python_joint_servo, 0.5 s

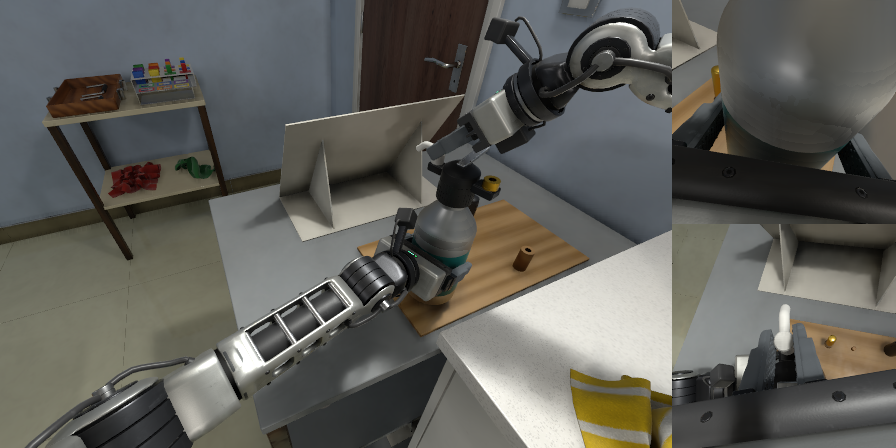R joints 104 77 -94 111 -87 54 3, 505 -287 1090, 59 36 -72, 54 -84 2, 18. L joints 46 -15 -72 59 -152 20 12, 470 -307 898, 43 -84 -34, -89 -45 0, 93. Torso joints 427. Base. Head -15 40. Camera 122 -22 1310, 74 -20 -64, -26 -97 0
right.servo_j([1.812, 1.340, -1.643, 1.939, -1.514, 0.937, 0.044])
right.gripper.move(0.018)
left.servo_j([0.798, -0.261, -1.253, 1.032, -2.661, 0.347, 0.204])
left.gripper.move(0.093)
torso.move(0.427)
base.move(0.000, 0.000, 0.000)
head.move(-0.263, 0.698)

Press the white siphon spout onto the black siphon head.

right.servo_j([1.817, 1.336, -1.639, 1.935, -1.509, 0.944, 0.044])
right.gripper.move(0.036)
left.servo_j([0.795, -0.263, -1.251, 1.030, -2.666, 0.346, 0.204])
left.gripper.move(0.083)
